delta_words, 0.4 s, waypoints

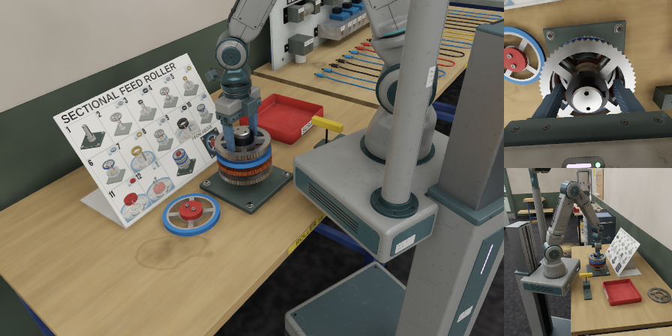R -62 540 859, 1 100 0, 64 0 77, 74. Base. Camera 682, -4 59 80, 100 7 0

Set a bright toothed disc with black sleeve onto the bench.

R down 3 near 1 tipaway 0 B500500500
